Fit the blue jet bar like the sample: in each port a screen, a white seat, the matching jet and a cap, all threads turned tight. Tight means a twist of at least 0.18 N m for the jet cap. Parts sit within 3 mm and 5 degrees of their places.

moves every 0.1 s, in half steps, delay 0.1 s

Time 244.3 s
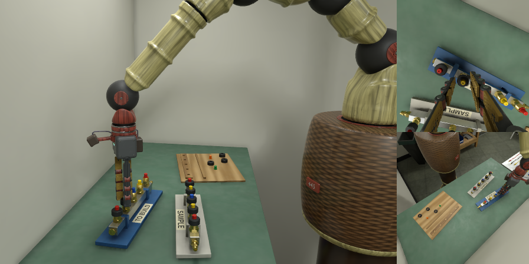C514 R452600463500600500464500593036e529459473

R503498501500454500500
R503496501500414500500
R503496501500394500500
R503496501498390501500
R503496501498390501500
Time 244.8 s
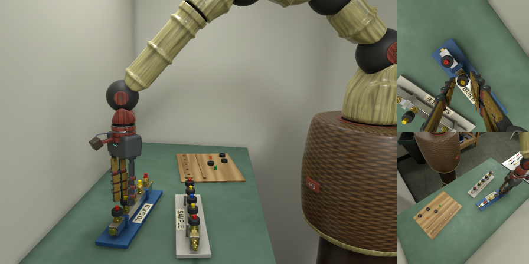C514 R452600463500600500421500561036e529459473

R503496501500392500500
R503496501500392500500
R503498501500390500500
R501496502500390500500
R503496501498390501500
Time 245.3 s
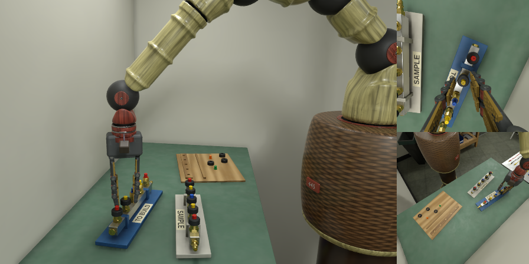C514 R452600463500600500407500464036e529459473

R503496501498390501500
R503496501500392500500
R500496500500392500500
R500496500500390500500
R503498501500390500500
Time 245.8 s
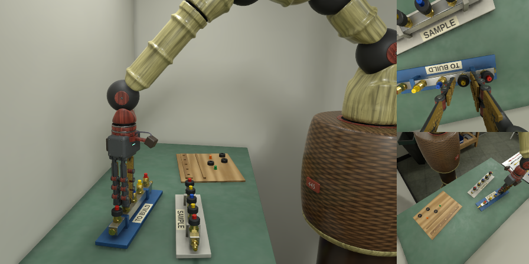C514 R452600463500600500492500400036e529459473

R503496501500390500500
R503496501500390500500
R500496500500390500500
R502496499500392500500
R503496501500392500500
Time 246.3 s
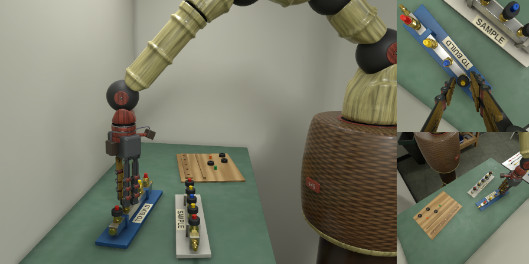C514 R452600463500600500575500434036e529459473

R503496501498390501500
R503498501498390501500
R502498499500390500500
R502496499500390500500
R502496499500392500500
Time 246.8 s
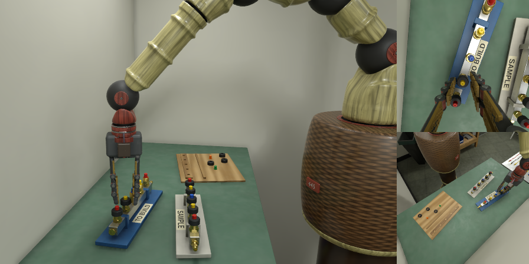C514 R452600463500600500595500531036e529459473

R503496501500392500500
R503496501500390500500
R503496501498398501500
R504496500498436501500
hold
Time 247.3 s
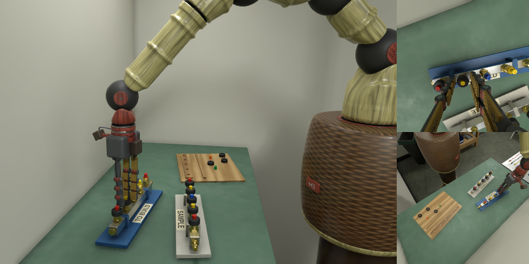C514 R452600463500600500525500597036e529459473

hold
R500496500500500500487
hold
hold
hold
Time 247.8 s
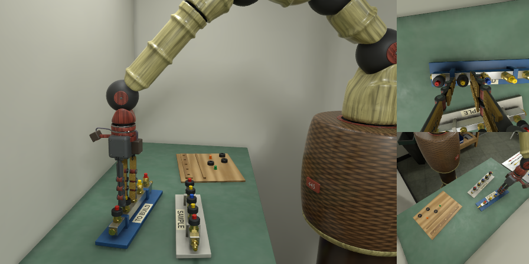C514 R451600463500600500515500599036e529459473

hold
hold
hold
R504496500500500500494
R504496500500508500500
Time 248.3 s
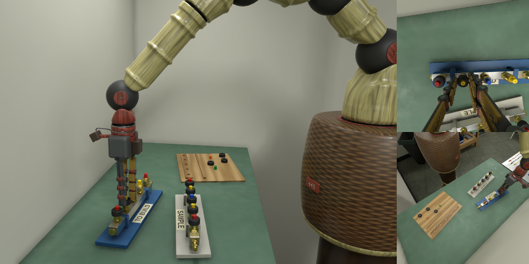C514 R451600463500600500515500599028e529459473

R503496501500546500500
R503498501502586499500
R503498501502606499500
R503498501502610499500
R503498501500610500500
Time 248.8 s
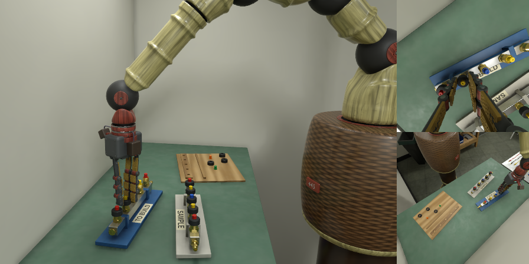C514 R451600463500600500564500577027e529459473

R503498501500610500500
R503498501500610500500
R503498501500610500500
R503498501500610500500
R503498501500610500500
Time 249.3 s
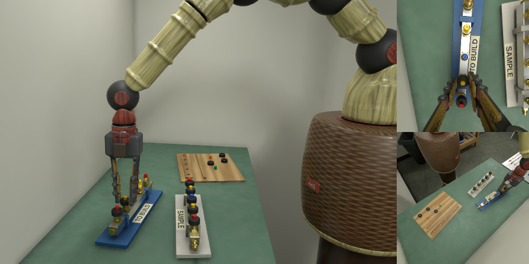C514 R452600463499600500599501485027e529459473

R501498502500608500500
R501498502500608500500
R501498502500610500500
R501498502500610500500
R501498502500610500500
